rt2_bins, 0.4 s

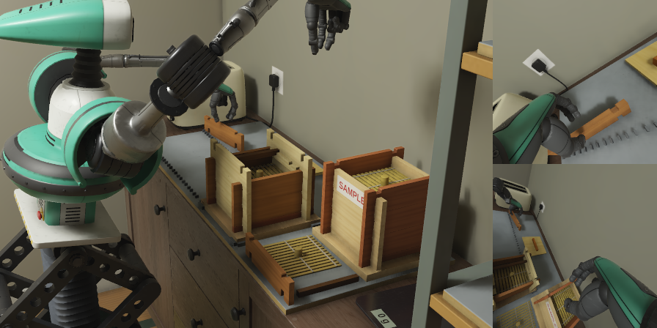R 497 -247 496, 0 1 -100, 82 57 0, 31, tips 15 24 124, 24 70 125, 6 69 125, -10 40 66, -21 39 59. L 574 438 98, 0 0 -100, -99 -15 0, 32, tips 15 -23 124, 24 -70 126, 6 -71 125, -10 -40 66, -21 -39 59. Base. Camera -234 -1419 842, 39 82 -41, 90 -43 0

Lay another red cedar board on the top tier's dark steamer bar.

0 128 128 128 128 128 128 172 128 128 128 128 128 128 128 128 128 128 128 128 128 128 128 128 128 124 128 128 128 174 128 126 128 128 131 128 128 130 128 128 128 128 128 128 128 128 128 128
